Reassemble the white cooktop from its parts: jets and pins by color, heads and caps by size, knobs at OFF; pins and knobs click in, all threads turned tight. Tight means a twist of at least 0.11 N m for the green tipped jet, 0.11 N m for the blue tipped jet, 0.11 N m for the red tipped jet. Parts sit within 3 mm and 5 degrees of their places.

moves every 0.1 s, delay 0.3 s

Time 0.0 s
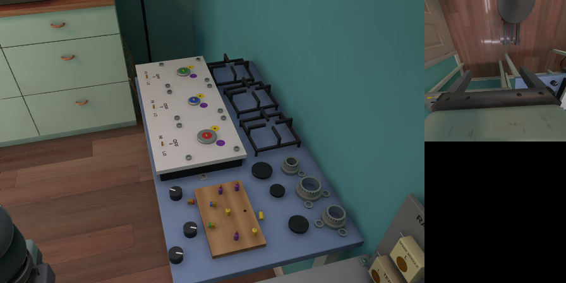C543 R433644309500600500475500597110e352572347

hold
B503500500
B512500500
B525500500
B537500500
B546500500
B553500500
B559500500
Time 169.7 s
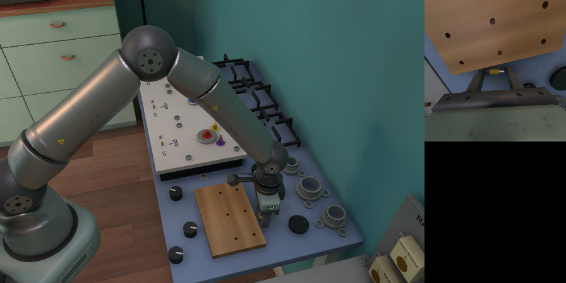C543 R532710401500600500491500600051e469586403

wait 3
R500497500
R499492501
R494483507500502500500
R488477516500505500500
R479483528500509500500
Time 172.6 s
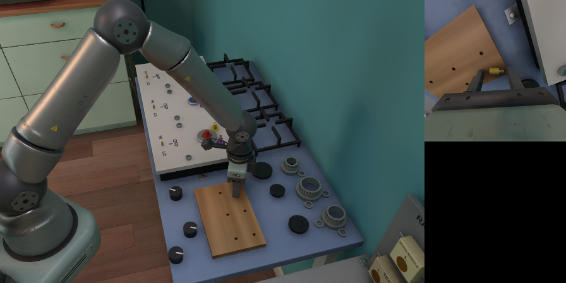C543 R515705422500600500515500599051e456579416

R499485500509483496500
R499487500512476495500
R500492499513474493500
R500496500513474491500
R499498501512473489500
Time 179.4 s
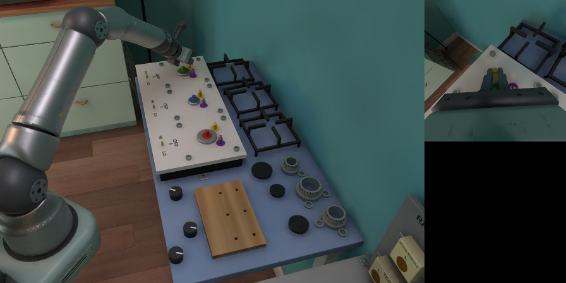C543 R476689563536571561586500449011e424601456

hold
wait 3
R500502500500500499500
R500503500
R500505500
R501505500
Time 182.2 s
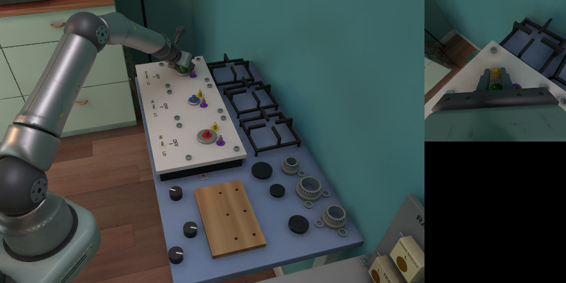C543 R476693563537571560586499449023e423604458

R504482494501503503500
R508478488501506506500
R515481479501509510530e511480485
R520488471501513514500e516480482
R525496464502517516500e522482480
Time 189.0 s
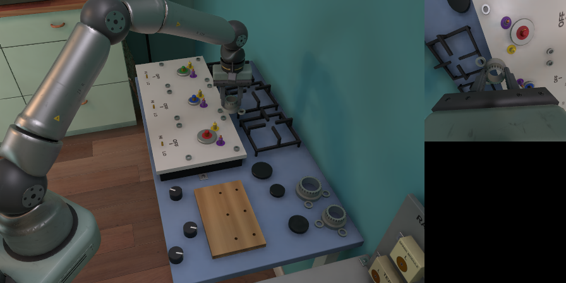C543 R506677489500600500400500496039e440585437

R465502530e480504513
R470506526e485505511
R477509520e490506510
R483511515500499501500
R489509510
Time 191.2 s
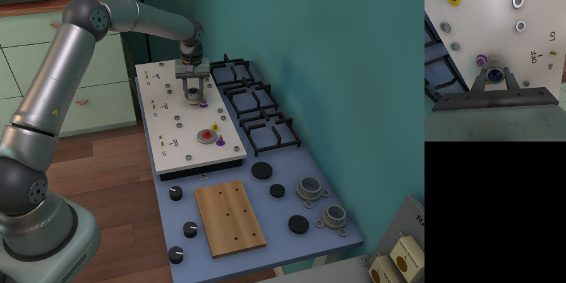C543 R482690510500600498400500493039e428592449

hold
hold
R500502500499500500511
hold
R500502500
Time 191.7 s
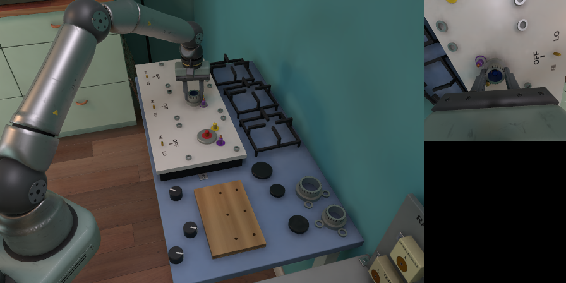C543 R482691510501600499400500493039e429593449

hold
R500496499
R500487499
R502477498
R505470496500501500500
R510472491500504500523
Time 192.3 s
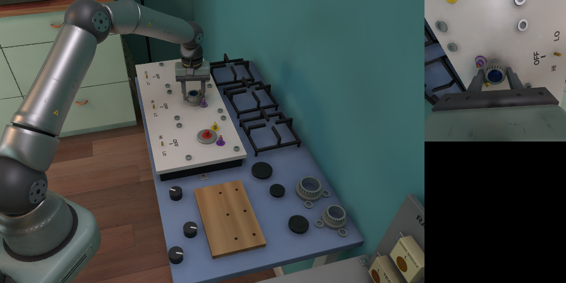C543 R482691509500600498400500493050e428592449

R516480484500507500500
R523491477500509500500
R529500470501511500500e509495491
R534506466501512500500
R535509464500513500500
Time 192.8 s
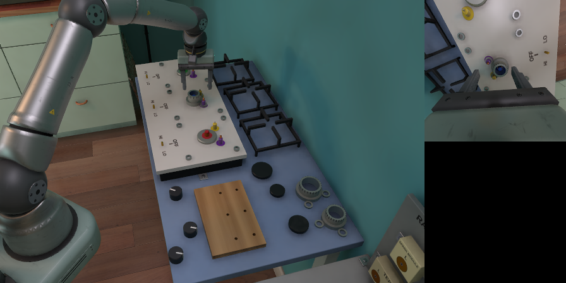C543 R488678504500600498400501501073e430586444

R537510463500514500500
R537511463500514500500
R537511463500514499500
R536511463500514499500
R536510463500514500500
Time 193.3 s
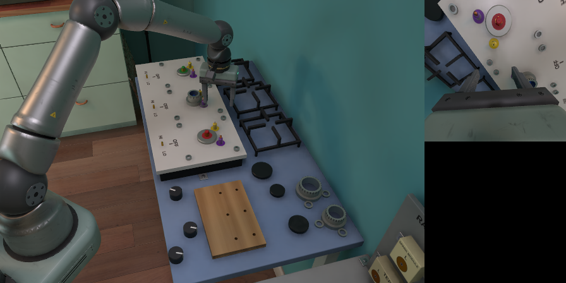C543 R509682482500600499404500528073e440586438

R537510463500514500500e523511492
R537510464501513500500e523512492
R536510464501513500500
R536511463500514500500
R536511463500514499500
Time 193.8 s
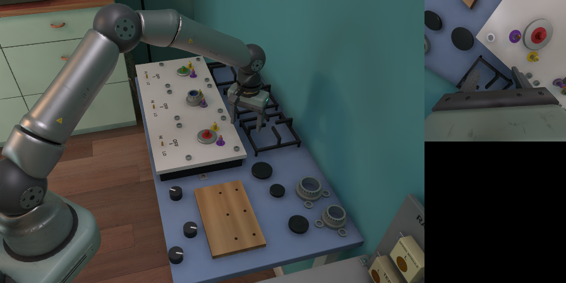C543 R528687463500600499414501551073e453591433

R537510463500513499500
R537510463500514500500
R536511464500514500500
R535510465501513500500
R531509468501512500500
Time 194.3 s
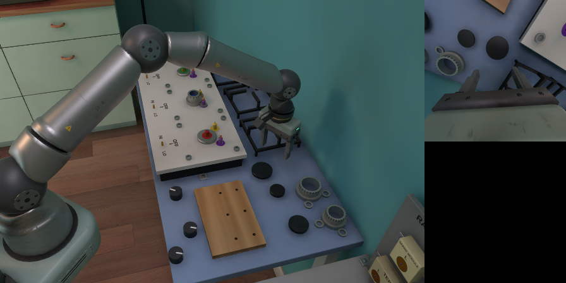C543 R548693442500600499430500572073e468601425

R526508474500510499500
R518505482500507499500
R512503488500504500500
R507502493500502500500
hold
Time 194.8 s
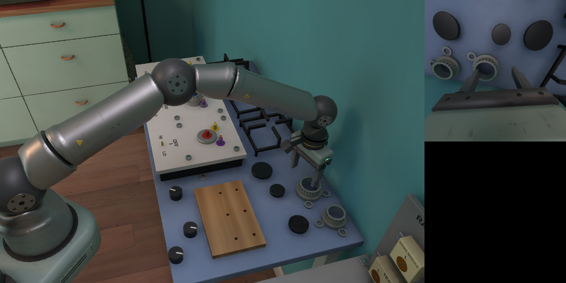C543 R565698425500600500448500586073e480613415

hold
hold
hold
R500507500
R500515500
R500517500e501510503
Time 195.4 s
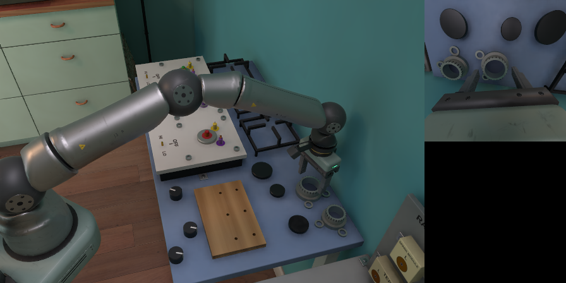C543 R567699422500600500451500587073e481615413

R500515500e501510503
R500509500
hold
hold
R500500500500500500460
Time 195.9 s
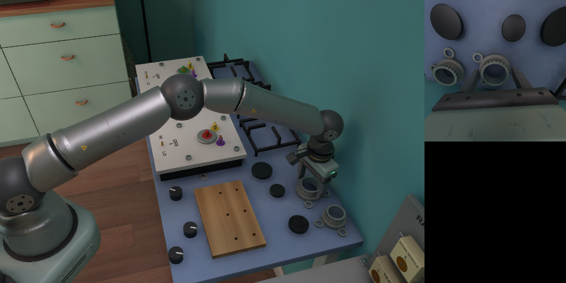C543 R567706422500600500451500587073e482619414

R500500500500500500460
R500500500500500500460
R500500500500500500490
R500500500500500500490
R500500500500500500490
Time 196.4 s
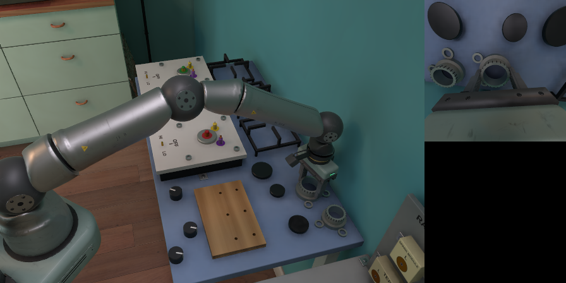C543 R568706422500600500451500587059e482619414

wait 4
R500496500
R498491501500499500500
R489482506500495500500
R479474512500490500500
R473470515500488500500
R472471515500487500500
R470475516500485501500
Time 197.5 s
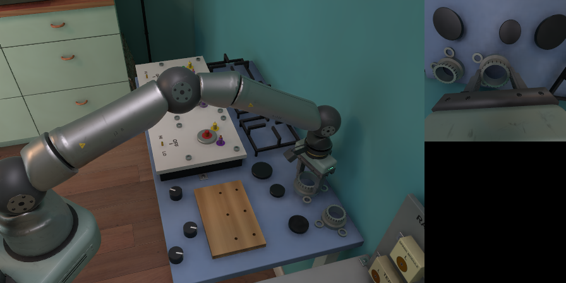C543 R563699425500600500444500583059e478610417

R467479519499484501500
R463483521499483500500
R460485523500481500500e469471510
R458487524500480500500
R457489525500480500500
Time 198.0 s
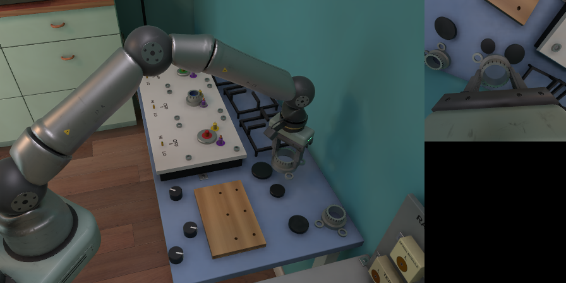C543 R545686435500600500422500563059e463591422

R457490524500480501500
R456490524500479501500
R458491524500480500500
R460493523500481500500
R464496520500483500500
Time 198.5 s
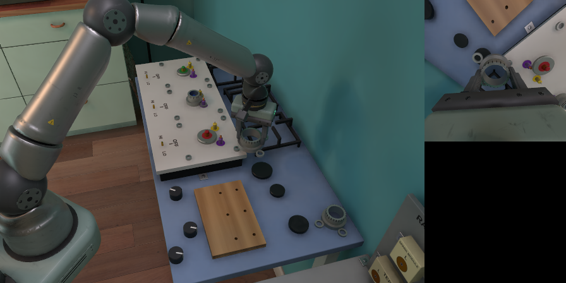C543 R521680449500600500404500527059e446577424

R469499518500485500500
R474503515500487501500e487496504
R478507513500490501500
R481509511500492500500
R484508509500492500500
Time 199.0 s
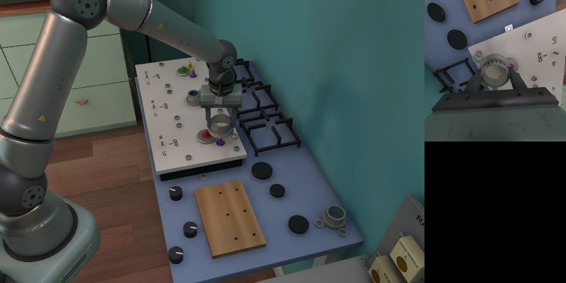C543 R502678460500600501400500496059e435570424

R489506506500494500500
R493504504500497500500
hold
hold
hold
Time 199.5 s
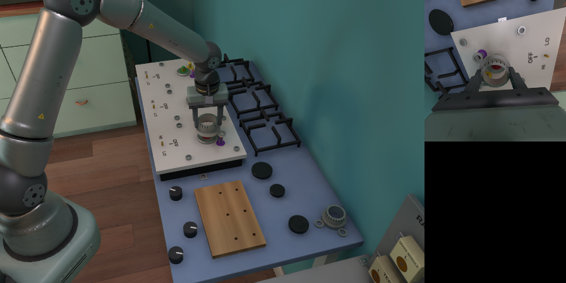C543 R494682465500600500401500483059e432570425

hold
R500502500499500500500
R500504500498500499500
R499507501
R499510500
R500511500
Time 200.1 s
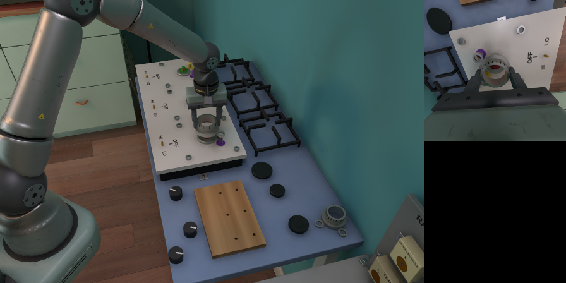C543 R494683464501600499401500483059e432570426

R500510500
R500509500
R500508500
R500508500
R500507500
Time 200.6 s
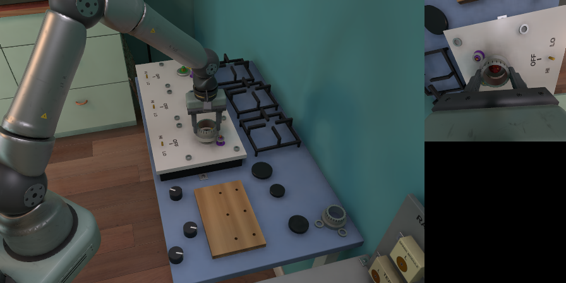C543 R494689465501600499401501483059e434573428

R500504500
hold
hold
R500502500500500500511
hold
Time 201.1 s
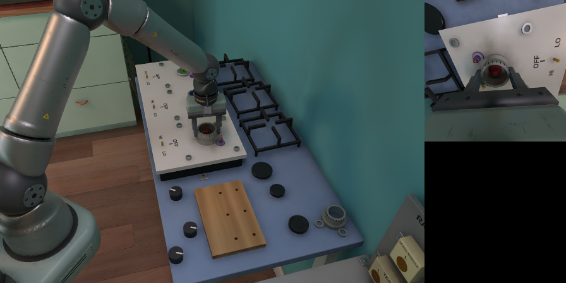C543 R494691465501600499401501484059e435574429

hold
hold
R500495500
R500487500
R502478499
R505471496500503499500
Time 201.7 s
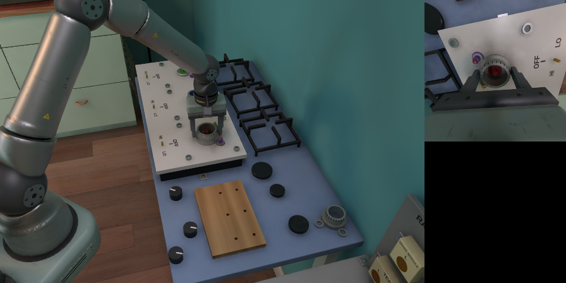C543 R494692465501600499401500484070e435574429

R510472492499507498493
R517480487499512498500
R526491481500517497500
R534500474500522495500
R539507471500525494500e510509506
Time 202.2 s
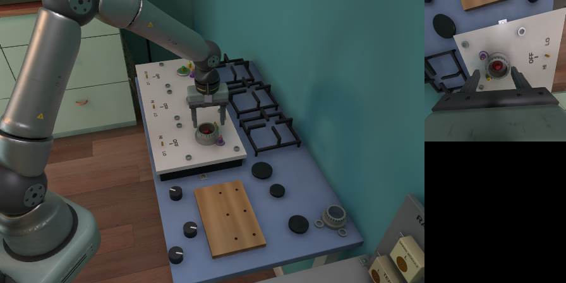C543 R497679462503600498400502491063e432569424

R541511470501526493500e513513508
R542511469502527493500
R542511468502527493500
R542511468502527492500
R541511469503527492500
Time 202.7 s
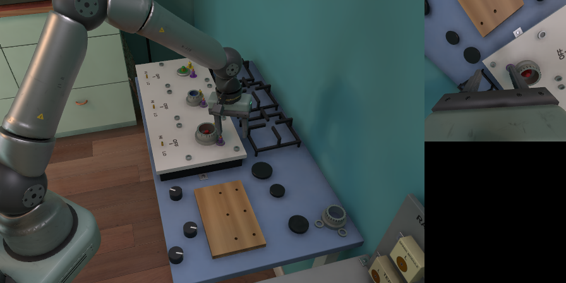C543 R520681445513599496410513541063e439574426

R541511469504527492500
R542511469505526492500
R542511469506526492500
R542511468506526492500e524523500
R541511469506526492500
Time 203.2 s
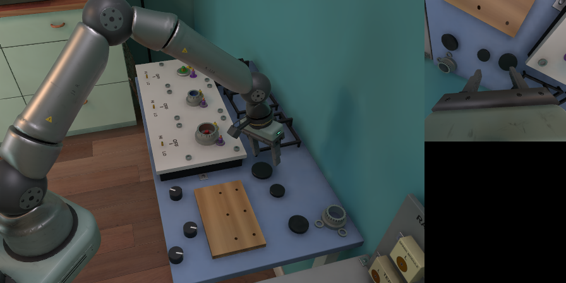C543 R541687429523597493441520578063e452584427

R541511469507526491500
R541510468508525491500
R540510470508524491500
R535509474507521492500
R529507478506517494500
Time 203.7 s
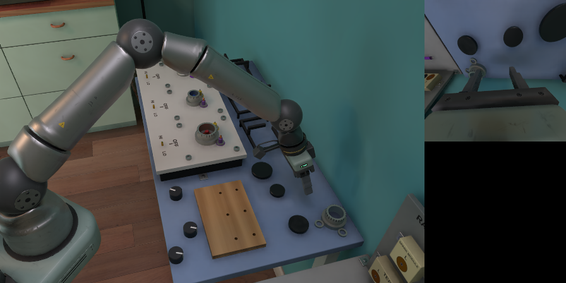C543 R566694409535593490495512599063e466597424

R521505484505512495500
R513504490503508496500
R507501496502504498500
hold
hold
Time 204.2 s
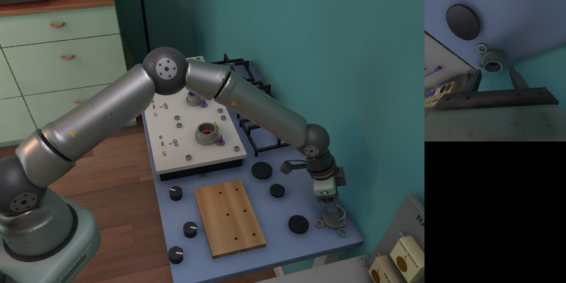C543 R580698398541590488525501597063e475607419

hold
R499505500
R499509499
R500513499
R500515500
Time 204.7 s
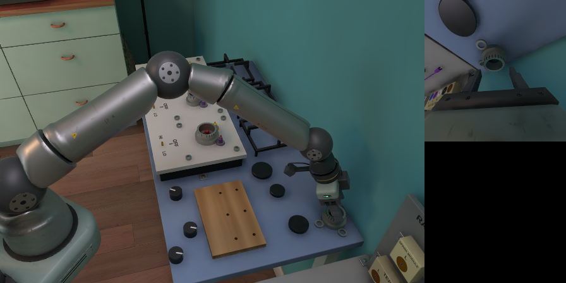C543 R581698398542590489527500596063e475608419

R500513500
R500509500
R500504500
hold
hold
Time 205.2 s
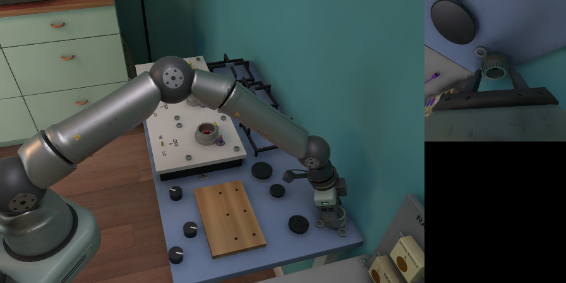C543 R581705398542590489527500596063e477611419

R500500500500500500460
R500500500500500500460
R500500500500500500460
R500500500500500500490
R500500500500500500490
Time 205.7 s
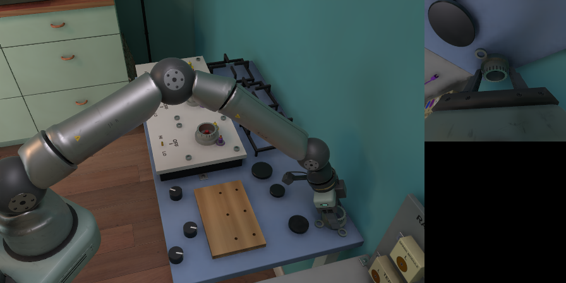C543 R581705398542590489527500596049e477611419

R500500500500500500490
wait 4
R500497500
R498492503e497498505
R491484513499495502500
R483478525498490504500
R478477531497488505500
R475480534497487505500
R474484536498486505500
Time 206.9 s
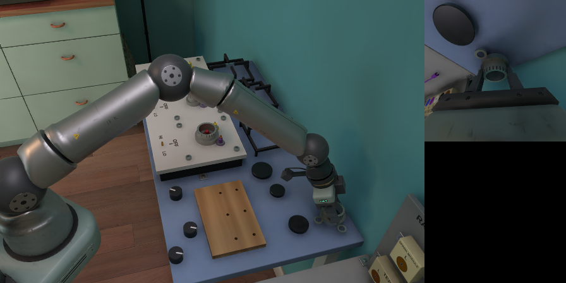C543 R578700402541591490521501598049e473606421

R472487539498484506500
R470490542498483506500
R469492544498483506500e480487511
R469493544499482505500e481489511
R469494544499482505500
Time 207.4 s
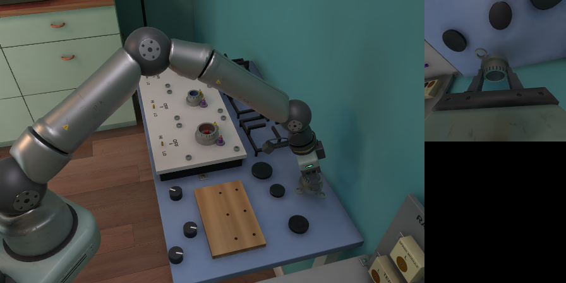C543 R564691422534594496493507600049e462595427

R469493544499482505500
R469493544500482505500
R469493544501481504500
R469493544501481504500
R469493544500482504500
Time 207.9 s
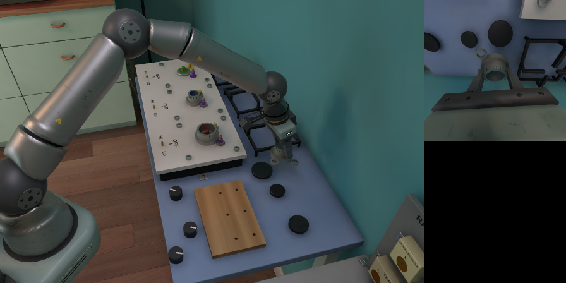C543 R546687447524597504458506591049e452589432

R469493544501482503500
R468492545502481503500
R468492544502481503500e489498507
R469493544502482502500
R469493544503482502500
